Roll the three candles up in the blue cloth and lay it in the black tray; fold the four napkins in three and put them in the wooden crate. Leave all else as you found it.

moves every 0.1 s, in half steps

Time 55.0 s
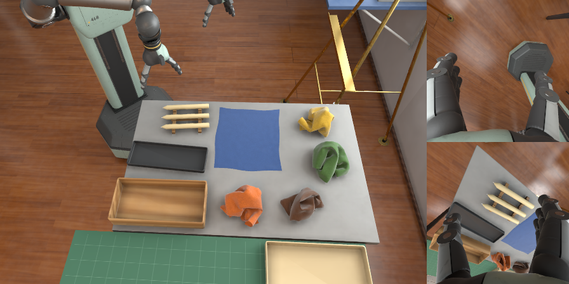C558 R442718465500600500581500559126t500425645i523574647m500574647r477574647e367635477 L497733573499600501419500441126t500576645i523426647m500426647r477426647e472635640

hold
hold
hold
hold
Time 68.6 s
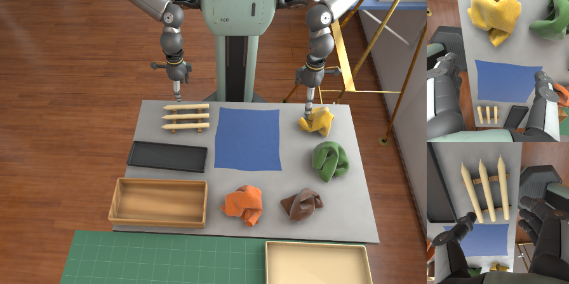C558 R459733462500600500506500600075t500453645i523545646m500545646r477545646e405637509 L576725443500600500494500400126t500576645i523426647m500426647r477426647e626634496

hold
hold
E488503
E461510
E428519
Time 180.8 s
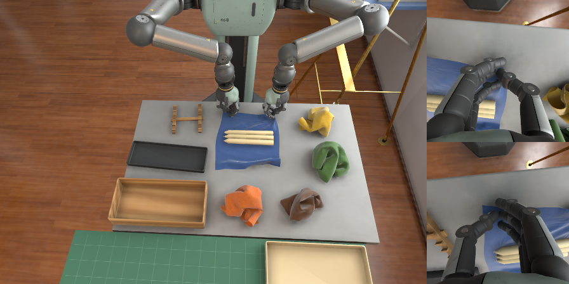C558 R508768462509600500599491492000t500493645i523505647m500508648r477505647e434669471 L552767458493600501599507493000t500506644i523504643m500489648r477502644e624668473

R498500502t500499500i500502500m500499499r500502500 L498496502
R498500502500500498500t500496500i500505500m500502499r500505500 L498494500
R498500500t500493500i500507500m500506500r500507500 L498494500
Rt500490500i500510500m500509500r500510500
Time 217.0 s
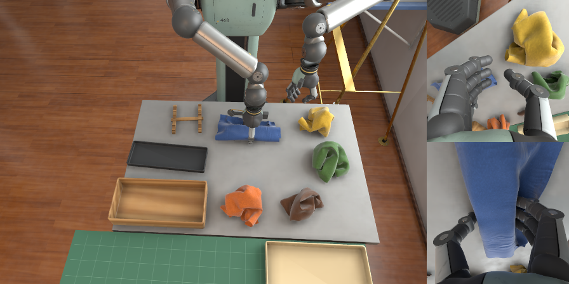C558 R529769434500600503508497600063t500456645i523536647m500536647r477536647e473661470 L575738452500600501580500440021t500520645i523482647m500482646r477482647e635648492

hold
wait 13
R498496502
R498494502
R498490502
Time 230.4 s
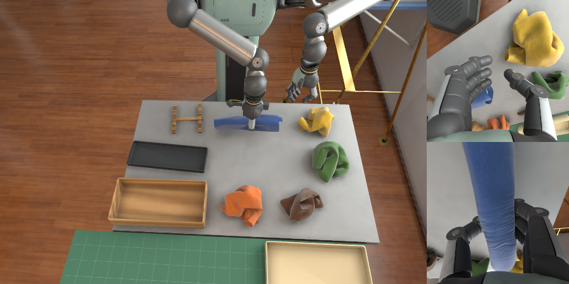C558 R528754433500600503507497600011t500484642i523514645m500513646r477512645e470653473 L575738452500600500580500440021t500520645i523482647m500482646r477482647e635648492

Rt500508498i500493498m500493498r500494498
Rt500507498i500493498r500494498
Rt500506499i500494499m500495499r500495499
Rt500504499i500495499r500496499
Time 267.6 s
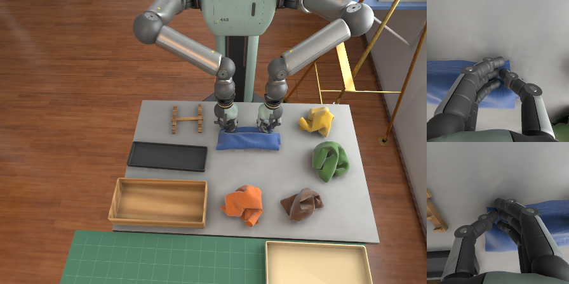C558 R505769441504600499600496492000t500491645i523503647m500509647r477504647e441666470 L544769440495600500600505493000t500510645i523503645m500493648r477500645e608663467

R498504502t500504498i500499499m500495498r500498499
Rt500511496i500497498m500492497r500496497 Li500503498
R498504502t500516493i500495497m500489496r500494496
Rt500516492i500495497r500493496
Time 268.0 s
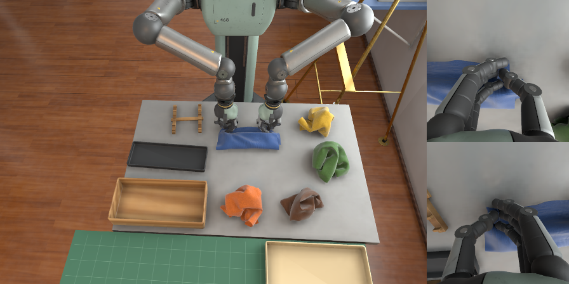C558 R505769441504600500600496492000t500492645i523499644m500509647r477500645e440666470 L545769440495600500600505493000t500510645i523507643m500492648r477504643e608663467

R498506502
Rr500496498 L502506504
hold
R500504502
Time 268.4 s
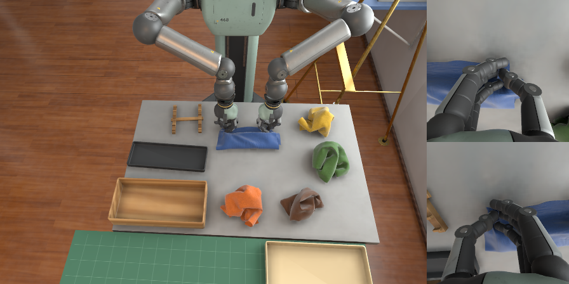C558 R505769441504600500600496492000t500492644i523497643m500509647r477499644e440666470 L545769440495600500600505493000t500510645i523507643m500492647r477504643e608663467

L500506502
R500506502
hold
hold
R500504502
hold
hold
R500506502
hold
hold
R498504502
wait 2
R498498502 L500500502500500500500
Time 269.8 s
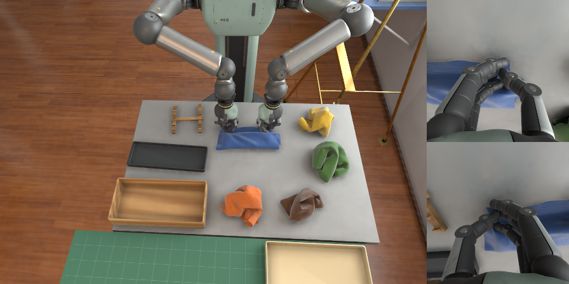C558 R505769441504600500600496492000t500492644i523497643m500509647r477498644e441667470 L544769440495600500600505493000t500510645i523507643m500492647r477504643e608663467

R498492502500500498500 L502494502500500502500
R496482502500500496500 L504486502500500504500t500484492
R494474502500500494500 L504476502500500506500
R494468500500498492500 L504470502500500506500
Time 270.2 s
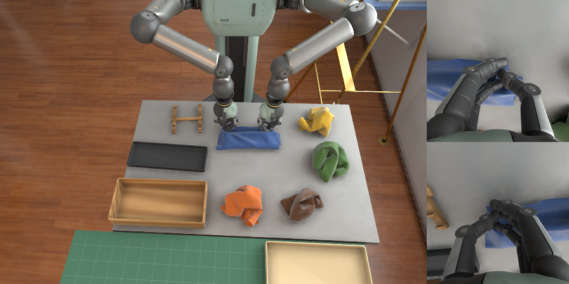C558 R504766441507600500599493492000t500493644i523497643m500510648r477498644e438665471 L545766440492600501599508493000t500507644i523507643m500490649r477504643e611662469

R494466498500498492500 L504468498500500506500
R496466494500500494500 L502468494500500504500
R497468490r500499500 L501468490500500504500
R497470486500500496500t500509496 L501468488500500504500
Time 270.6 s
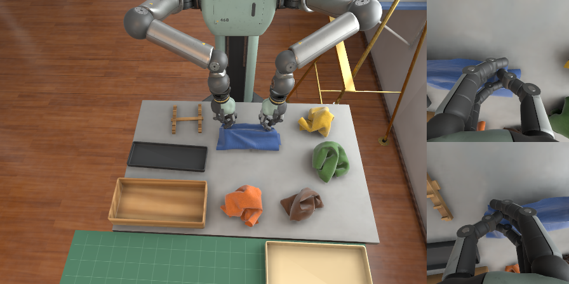C558 R504759440511599499599489493000t500501640i523497643m500510648r477497643e434663473 L545760439489599501599511493000t500507644i523507643m500490649r477504643e615660471

R499468486500500496500m500487494 L499468488500500504500
R497468486500500496500 L497468486500500504500
R497470486500500496500r500498499 L499470484500500504500
R497472484m500485494 L499472484
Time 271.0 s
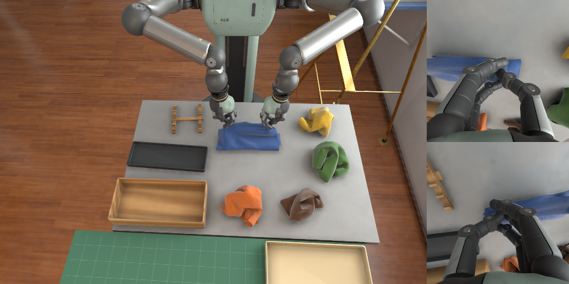C558 R503752436515599500599485493000t500502640i523497643m500511649r477496643e432660474 L545753435485599501599515493000t500506644i523507643m500490649r477504643e616658472

R499472480500500498500i500499500 L499472482500500502500e492486502
R499476478500500498500e510486501 L499474478e490486501
R499478476500500498500 L499476476498500502500e488490499
R499478476t500506497 L499478476
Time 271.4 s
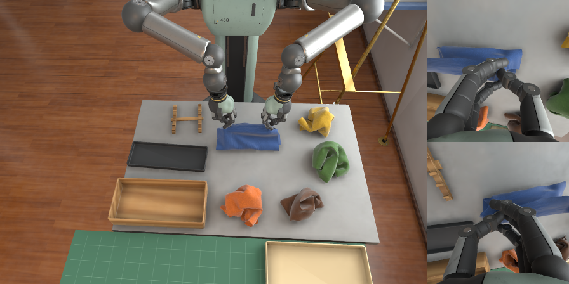C558 R503747431516599500598484493000t500502640i523496643m500511649r477496643e434657475 L545748430484599501598516493000t500506644i523507643m500490649r477504643e614655473

R499478476500500498500 L498480474
R498480474 L498480474
R496482474 L496480474500500502500
R496486472 L496484472
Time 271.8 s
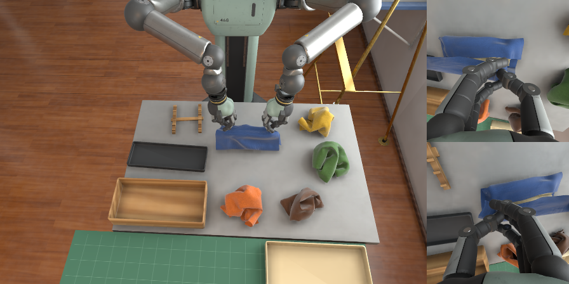C558 R503743425517599500598483493000t500502640i523496643m500511649r477496643e436656475 L545744424483599501598517493000t500506644i523507643m500490649r477504643e611653472

R498488470 L498488470
R498492468 L498492470
R498494470 L498492470
R498496472t500500501i500503501m500488495r500504501 L498494472
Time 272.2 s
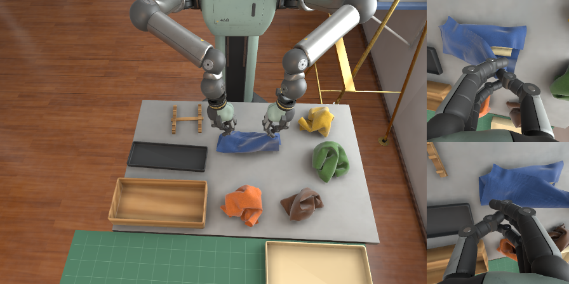C558 R502741418517599500598483493000t500502640i523496643m500511649r477495643e441656473 L544742417483598501598517493000t500506644i523507643m500490649r477504643e607653470

R499494476t500495502i500506503m500491497r500506503 L499496476
R499496482t500492503i500507503m500493497r500507503 L499496480
R497498488t500494502 L499496488
R498498494i500502501r500502501 L500498494
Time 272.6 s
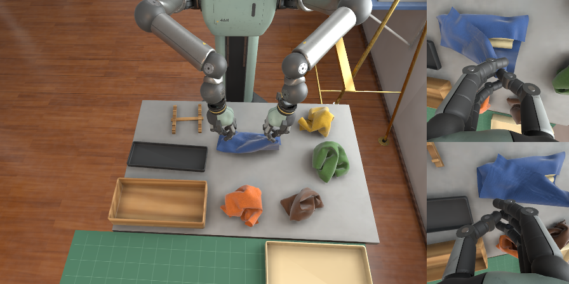C558 R502741413517599500598483493000t500497642i523502645m500510649r477502645e444656472 L544741412483598501598517493000t500506644i523507643m500490649r477504643e604654469

Rm500495498 L500498500
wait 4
R500500502
hold
hold
hold
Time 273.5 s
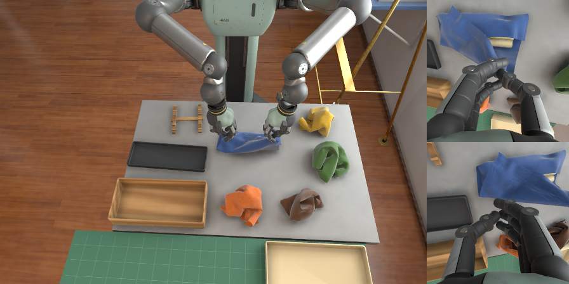C558 R502741413517599500598483493000t500495643i523503646m500509648r477502646e445656472 L544741412483598501598517493000t500506644i523507643m500490649r477504643e603654469

R496498508 L498498508496500500500
R495496514 L501496516494500498500
R491494519 L503494524492500498500
R487494523498502502500 L502492530490500499500
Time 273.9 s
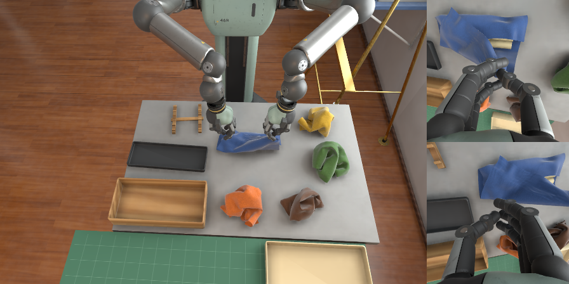C558 R501740415517599500598483493000t500495643i523503646m500509648r477502646e442656473 L544741414483599497598516492000t500506644i523507643m500490649r477504643e607653471

R484494527t500497500i500502500m500497498r500502500 L502492534488500501500e531490518
R484494529500500502500t500496501i500503500m500499499r500504500e481490509 L502492538488500501500
R486496529t500492501i500508500m500504499r500508500 L504496538488502499500
R488498531500500502500t500495502i500505501m500502500r500505501 L504498536488502499500
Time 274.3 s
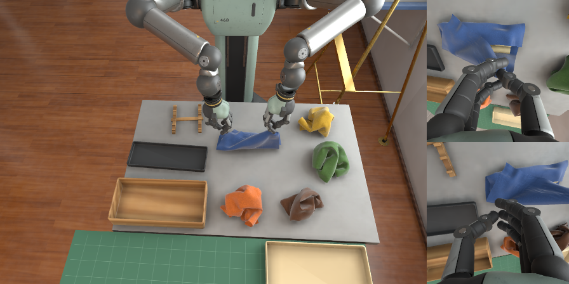C558 R498740420515599499599485492000t500491643i523506646m500509647r477506646e437654475 L545740421484598488598515490000t500506644i523507643m500490649r477504643e614651475

R488502531t500494501i500506501m500504500r500506501 L502506536488500501500
R492502531 L500510536490500501500
R494504530t500496500i500504500m500503499r500504500 L502512536492500500500
R494506530 L502514534492500500500
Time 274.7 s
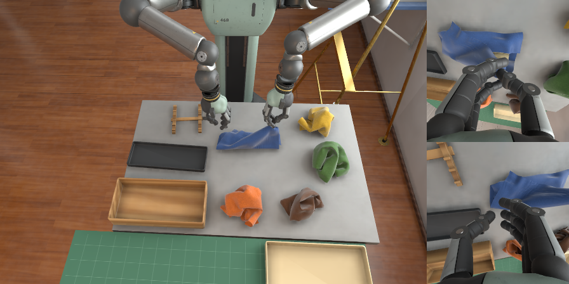C558 R496740427515599499599485492009t500486644i523511647m500512647r477511647e432654477 L546742429483597480598515489000t500506644i523507643m500490649r477504643e620652478

R494506530t500498501i500503500r500503500 L502516532490500501500
R494506530t500498501i500503500m500502500 L502518532490500501500
R494506532i500503500m500502500r500503500 L500520532492500500500
R496508530m500502500 L500522530492500500500
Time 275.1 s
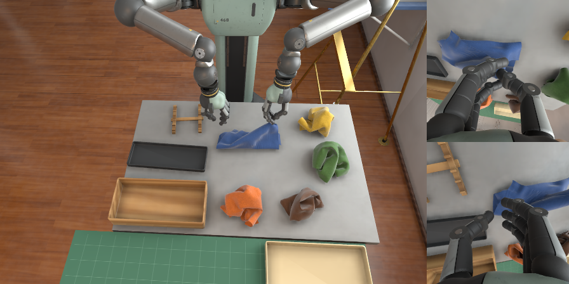C558 R495742433515599499599485492013t500484645i523515647m500514647r477514647e427655479 L546746435483595474598514488000t500506644i523507643m500490649r477504643e624654479

R496508530t500497500i500503500m500503500r500503500 L502524526490500501500
R496508530t500498500i500501500m500501500r500501500e490500505 L502526526490500501500
R498508530t500496500i500503500m500503500r500503500 L501526524490500501500
R500508532t500499500i500501500m500501500r500501500 L501528522490500501500e500510496
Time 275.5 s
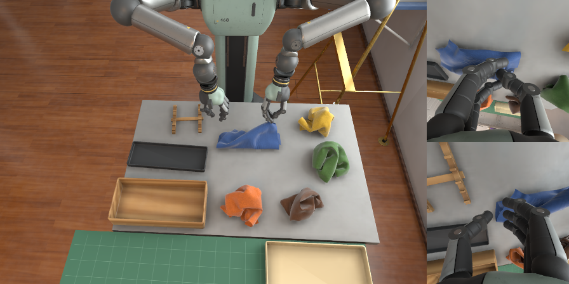C558 R494744439515599499599485492018t500482645i523517647m500517647r477517647e424655480 L547752440482593467598514487000t500506644i523507643m500490649r477504643e626657479

R500510534t500497500i500503500m500504500r500504500 L501528518490500501500
R500510534t500499500i500501500m500501500r500501500 L499528516490500501500
R500510532500500504500t500497500i500503500m500503500r500503500 L501530514492500498500
R502512530500500508500t500499500i500501500m500501500r500501500 L503532510494500498500
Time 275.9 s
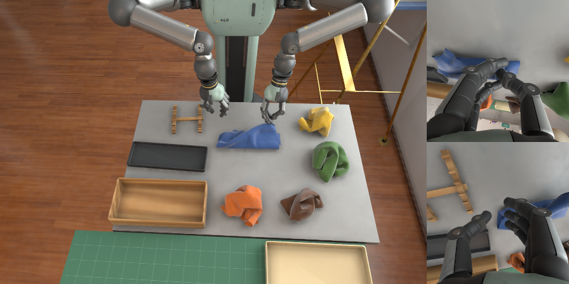C558 R494746446514599499599486492022t500479645i523519647m500519647r477519647e422656481 L547758443482590460598513486000t500506644i523507643m500490649r477504643e625660477

R504510526501500510500t500497500i500503500m500503500r500503500 L502530506
R503510520501500512500i500502500m500502500r500502500 L502526504500500498500
R501506514501500510500 L500520502
R501504512500500508500 L500514502
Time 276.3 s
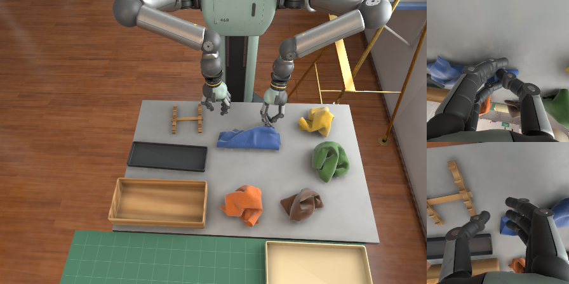C558 R495749450506600499600494492027t500477645i523522647m500522647r477522647e426655479 L547764444483590459598512486000t500506644i523507643m500490649r477504643e624663475

R500502508 L500506502
hold
hold
hold
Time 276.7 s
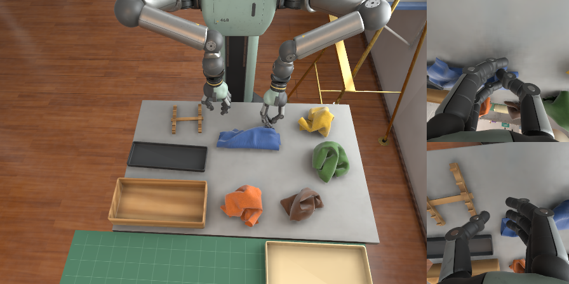C558 R495749451504600499600496492028t500477645i523522647m500522647r477522647e427655478 L547765444483590459598512486000t500506644i523507643m500490649r477504643e624664475

R506502498500500496500i500501500m500501500
R516506495500500492500t500499500r500501500
R525508490499500488500i500501500m500501500
R533512488499500484500e496518494
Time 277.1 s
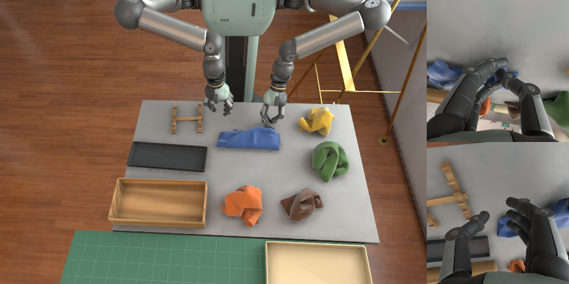C558 R498751449509600499599491492029t500476645i523523647m500523647r477522647e427657478 L547765444483590459598512486000t500506644i523507643m500490649r477504643e624664475

R539516486499500480500t500498500i500502500m500502500r500502500e492522494
R541516484499500478500t500499500i500501500m500501500r500501500
R543516481499500476500t500498500i500502500m500502500r500502500
R545518481499500476500i500501500m500501500r500501500
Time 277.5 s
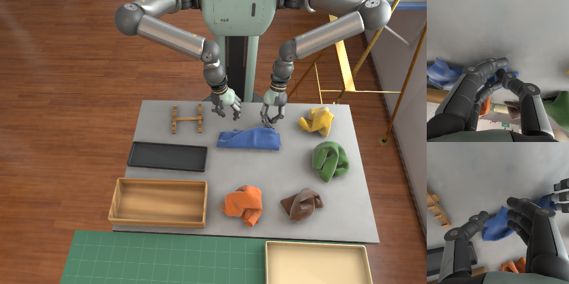C558 R508754445525597499597475492032t500475645i523524647m500524647r477524647e425663476 L547765444483590459598512486000t500506644i523507643m500490649r477504643e624664475

R541520484499500478500t500497500i500502500m500502500r500502500
R535520484499500480500
R527520484
R519520485498500496500
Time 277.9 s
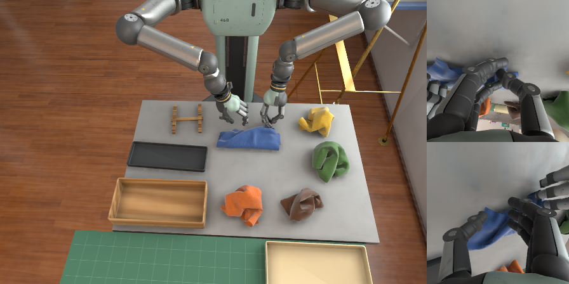C558 R516759441537593498593463492036t500472645i523526647m500526647r477526647e425671474 L547765444483590459598512486000t500506644i523507643m500490649r477504643e624664475

R513520487
R509520489
R506518494
R502516498
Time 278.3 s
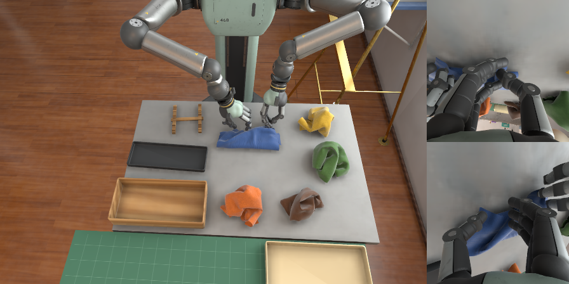C558 R518764439537593498593463493036t500472645i523526647m500526647r477526647e428674473 L547765444483590459598512486000t500506644i523507643m500490649r477504643e624664475

R500514500
R500512502
R500508502
R498504502
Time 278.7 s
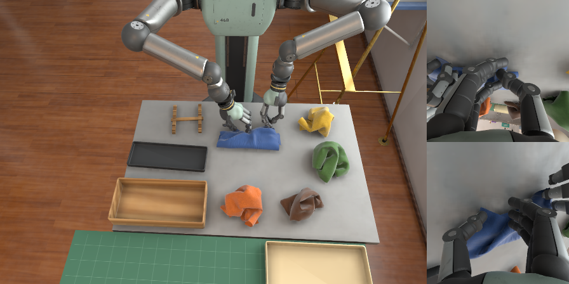C558 R518766438537593498593463493036t500472645i523526647m500526647r477526647e428675472 L547765444483590459598512486000t500506644i523507643m500490649r477504643e624664475

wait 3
R500500502t500499500
hold
hold
R500502502
Rt500499500
R500500502
Rt500498500
hold
hold
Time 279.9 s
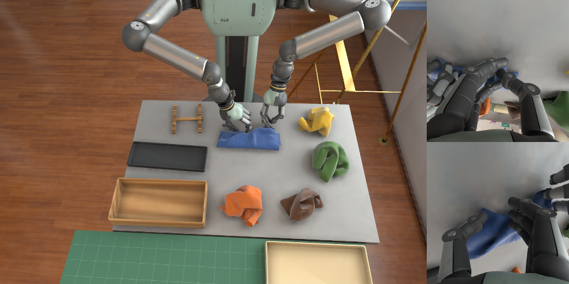C558 R518767438537593498593463493035t500473644i523526647m500526647r477526647e428675472 L547765444483590459598512486000t500506644i523507643m500490649r477504643e624664475

R496500504
R490500507
R485500509t500498501
R483500509t500497501
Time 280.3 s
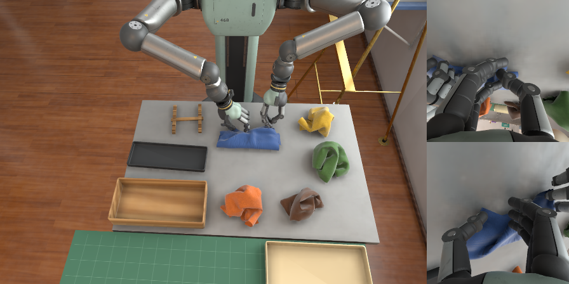C558 R516767439537593498593463493035t500473644i523526647m500526647r477526647e427675473 L547765444483590459598512486000t500506644i523507643m500490649r477504643e624664475

R484500507
R484502507
R485502509
R485500509
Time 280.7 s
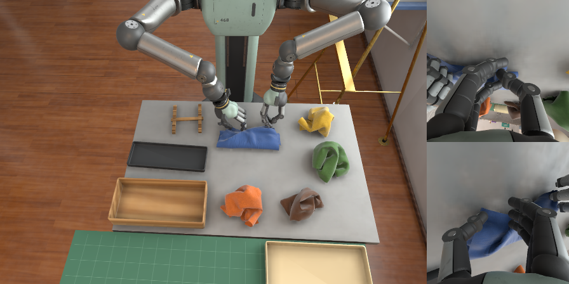C558 R513767441537593498593463493035t500473644i523526647m500526647r477526647e423676474 L547765444483590459598512486000t500506644i523507643m500490649r477504643e624664475

R485500509t500496501
R484502507
R484502507
R485500509
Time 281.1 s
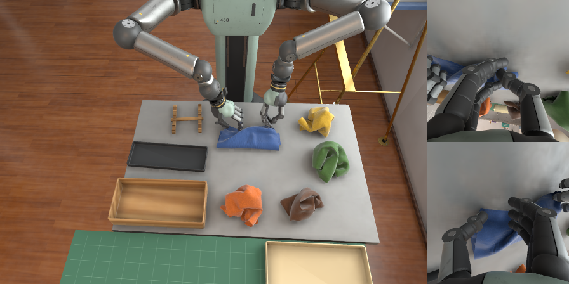C558 R510767442537593498593463493035t500473645i523526647m500526647r477526647e421676476 L547765444483590459598512486000t500506644i523507643m500490649r477504643e624664475

R485502509
R485502509
R483502509
R483502509t500496502
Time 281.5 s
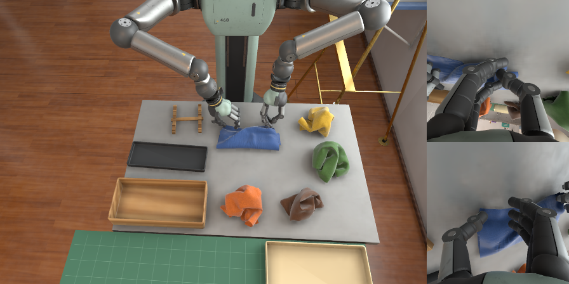C558 R507767444537593498593463493035t500473645i523526647m500526647r477526647e417676477 L547765444483590459598512486000t500506644i523507643m500490649r477504643e624664475

R485500509
R485502509t500495502
R488502507t500495501
hold
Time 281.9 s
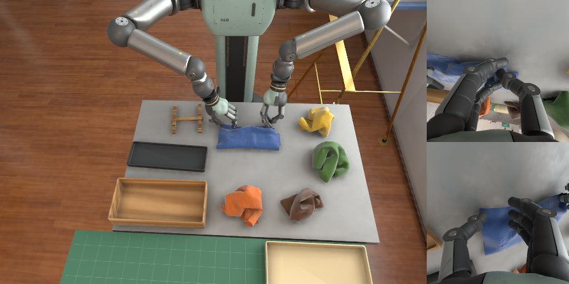C558 R504767445537593498593463493035t500473645i523526647m500526647r477526647e415676479 L547765444483590459598512486000t500506644i523507643m500490649r477504643e624664475

hold
L500500502
hold
R498502502
R496502504 L502498502
R494504504 L506500504
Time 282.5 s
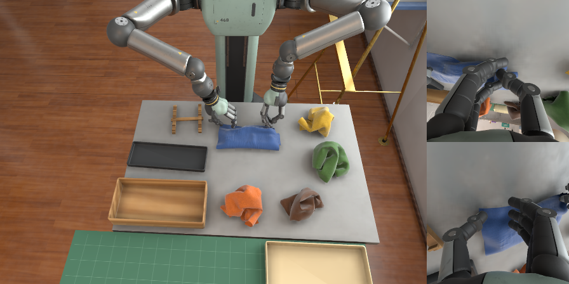C558 R504767445537593498593463493036t500473645i523526647m500526647r477526647e414676479 L548765444483590459598512486000t500506644i523507643m500490649r477504643e625664475

R494504504t500495500 L508500504
R492504506 L510500503
R492504506 L510500503
R492502506t500494501 L510500503
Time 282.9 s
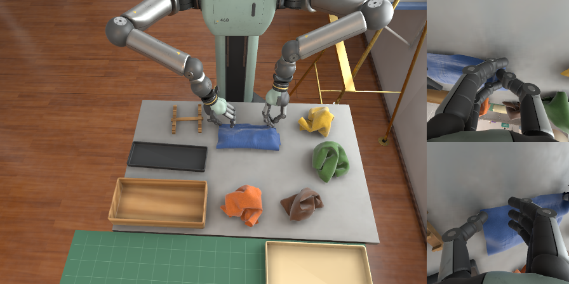C558 R503767445537593498593463493035t500474644i523526647m500526647r477526647e413676480 L550766444483590459598512486000t500506644i523507643m500489649r477504643e627665476

R492502504 L508500504
L506498504
Rt500493502
Lm500518493
Rt500492502
hold
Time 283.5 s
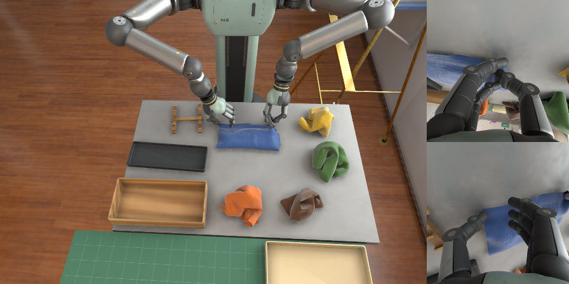C558 R502767446537593498593463493035t500473645i523526647m500526647r477526647e413676480 L551766445483590459598512486000t500504643i523507643m500488650r477504643e628665477

hold
Lt500491495i500498501m500517493r500498500
Lt500501499i500488503m500507495r500490502
Lt500512501i500479504m500497496r500482503
Rt500491502 Lt500516502i500483502m500494497r500479503
Lt500517502i500483502m500493498
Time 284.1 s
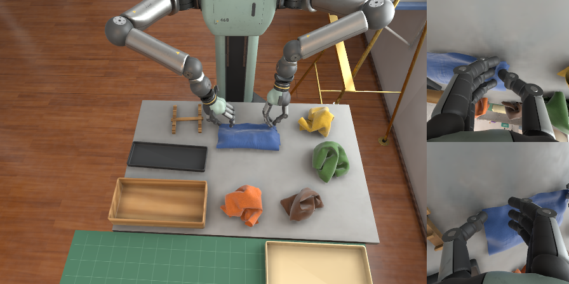C558 R502767446537593498593463493036t500473645i523526647m500526647r477526647e413676480 L551766445483590459598512486008t500512644i523491646m500486647r477490646e628665477

R498504504 Lt500510501
Rt500492501 Lt500504500m500498500
hold
hold
